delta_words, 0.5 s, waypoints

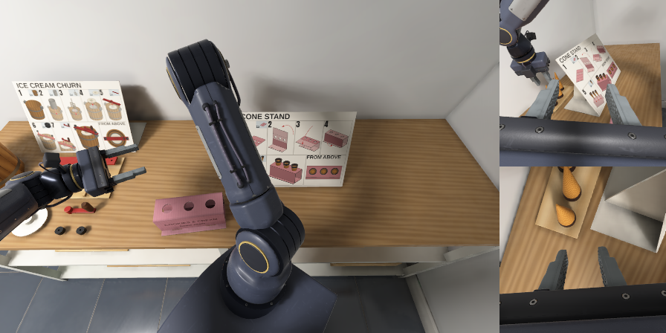R -102 595 645, 34 93 14, 42 -2 -91, 38. L -292 464 350, 88 9 46, 43 26 -87, 59. Base. Head -55 55. Camera 1593, 0 82 58, 100 0 0

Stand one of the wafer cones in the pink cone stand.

R right 33 down 41 away 69 tipaway 1 cw 18 L right 25 up 1 away 56 tipnear 11 cw 2 tipright 11 B500500500 E501500
